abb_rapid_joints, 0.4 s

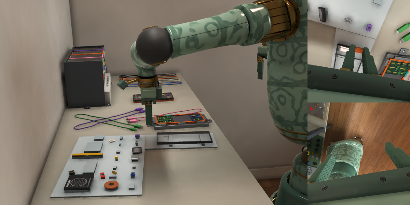R joints 102 61 -109 128 -126 91 -139, 379 -254 890, -1 0 -100, 0 -100 0, 110. L joints 80 72 -91 111 103 -88 119, 421 372 837, 0 0 -100, 79 -61 0, 17. Torso joints 294. Base. Camera -504 1121 1285, 73 -61 -31, -65 -76 -3
T_ROB_R: MoveAbsJ [102.0,61.2,-109.4,128.4,-125.9,91.1,-139.0], vmax, fine, tool0;
T_ROB_R: g_MoveTo 110.0;
T_ROB_L: MoveAbsJ [79.7,71.8,-91.1,110.7,102.8,-88.2,119.3], vmax, fine, tool0;
T_ROB_L: g_MoveTo 16.9;
Set_torso [294.4];
Set_base [0.0,0.0,0.0];

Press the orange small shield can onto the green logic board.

T_ROB_L: MoveAbsJ [81.2,56.6,-91.3,106.7,102.9,-92.3,133.2], vmax, fine, tool0;
T_ROB_L: g_MoveTo 9.5;
